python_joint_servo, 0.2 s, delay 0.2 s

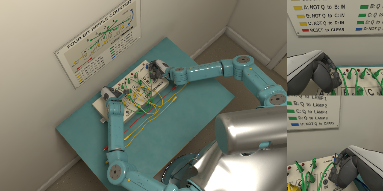R joints 58 33 -76 89 12 -57 125, 610 -129 78, 37 50 -78, 78 -62 -3, 2, tips 18 34 106, 19 59 107, 7 43 72. L joints 59 20 -65 65 36 -40 82, 656 67 80, 14 -60 -79, -95 -32 8, 3, tips 17 -34 106, 18 -60 108, 7 -44 70. Torso joints 340. Base. Camera 151 345 1387, 27 -26 -93, -69 -73 0
right.servo_j([1.004, 0.571, -1.324, 1.559, 0.202, -0.994, 2.180])
right.gripper.move(0.002)
right.move_thumb(0.018, 0.034, 0.106)
right.move_index(0.019, 0.059, 0.107)
right.move_middle(0.007, 0.043, 0.072)
left.servo_j([1.034, 0.350, -1.138, 1.141, 0.629, -0.692, 1.431])
left.gripper.move(0.003)
left.move_thumb(0.017, -0.034, 0.106)
left.move_index(0.018, -0.060, 0.108)
left.move_middle(0.007, -0.044, 0.070)
torso.move(0.340)
base.move(0.000, 0.000, 0.000)

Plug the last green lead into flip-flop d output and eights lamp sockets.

right.servo_j([1.140, 0.467, -1.389, 1.459, 0.411, -1.217, 1.904])
right.gripper.move(0.000)
right.move_thumb(0.018, 0.037, 0.106)
right.move_index(0.018, 0.057, 0.108)
right.move_middle(0.007, 0.044, 0.074)
left.servo_j([1.143, 0.259, -1.232, 1.082, 0.568, -0.931, 1.339])
left.gripper.move(0.000)
left.move_thumb(0.018, -0.037, 0.106)
left.move_index(0.018, -0.057, 0.108)
left.move_middle(0.007, -0.043, 0.074)
